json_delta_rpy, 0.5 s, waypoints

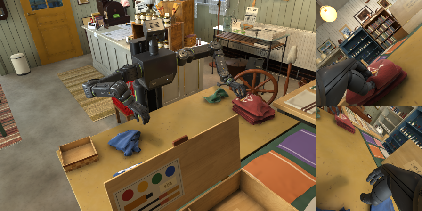R 517 -355 193, -1 0 -100, 76 65 -1, 31, tips 13 17 104, 18 61 105, 3 62 105, -10 61 102, -23 63 92. L 507 382 67, 60 -5 -80, -80 5 -60, 6, tips 13 -32 103, 19 -49 107, 2 -51 107, -12 -53 105, -27 -54 94. Base. Camera 1461 -759 888, -76 40 -52, 51 86 -8

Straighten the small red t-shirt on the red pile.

{"right": {"position": {"x": 0.1, "y": 0.0, "z": 0.0}, "thumb": {"thumb_x": 0.1, "thumb_y": 0.1, "thumb_z": 0.0}, "index": {"index_x": -0.1, "index_y": 0.0, "index_z": -0.3}, "middle": {"middle_x": 0.0, "middle_y": -0.1, "middle_z": 0.0}, "ring": {"ring_x": 0.0, "ring_y": 0.1, "ring_z": 0.0}, "little": {"little_x": -0.8, "little_y": -0.4, "little_z": 0.3}}, "left": {"position": {"x": 0.1, "y": 0.5, "z": 0.4}, "grip": 0.75, "thumb": {"thumb_x": 0.3, "thumb_y": 28.2, "thumb_z": 1.2}, "index": {"index_x": -1.0, "index_y": -26.7, "index_z": -1.6}, "middle": {"middle_x": 1.2, "middle_y": -24.7, "middle_z": -1.1}, "ring": {"ring_x": 1.1, "ring_y": -22.4, "ring_z": -3.0}, "little": {"little_x": 2.9, "little_y": -23.2, "little_z": -3.5}}}
